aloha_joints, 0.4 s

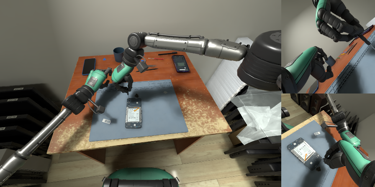R joints 95 15 -97 78 108 -64 -46, 480 64 847, 0 -20 -98, -24 95 -19, 0, tips 16 37 124, 21 50 122, 4 48 119, -9 33 67, -19 34 62. L joints 10 38 -23 106 -14 -4 41, 578 161 825, 73 -24 -63, -54 37 -76, 10, tips 17 -29 107, 18 -65 108, 7 -44 74, -10 -41 65, -21 -40 59. Torso joints 217. Base. Head 0 44. Camera 148 0 1258, 60 0 -80, 0 -100 0
[0.171, 0.672, -0.394, 1.842, -0.241, -0.062, 0.720, 0.11, 0.017, -0.029, 0.107, 0.018, -0.065, 0.108, 0.007, -0.044, 0.074, -0.010, -0.041, 0.065, -0.021, -0.040, 0.059, 1.659, 0.263, -1.697, 1.353, 1.893, -1.112, -0.808, 0.00, 0.016, 0.037, 0.124, 0.021, 0.050, 0.122, 0.004, 0.048, 0.119, -0.009, 0.033, 0.067, -0.019, 0.034, 0.062, 0.217, 0.000, 0.000, 0.000, 0.003, 0.766]

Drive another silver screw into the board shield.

[0.171, 0.672, -0.394, 1.842, -0.241, -0.061, 0.720, 0.11, 0.017, -0.029, 0.107, 0.018, -0.065, 0.108, 0.007, -0.044, 0.074, -0.010, -0.041, 0.065, -0.021, -0.040, 0.059, 1.633, 0.153, -1.658, 1.177, 1.975, -1.342, -1.291, 0.00, 0.016, 0.044, 0.122, 0.020, 0.047, 0.121, 0.005, 0.046, 0.118, -0.009, 0.032, 0.068, -0.019, 0.033, 0.063, 0.217, 0.000, 0.000, 0.000, 0.004, 0.766]
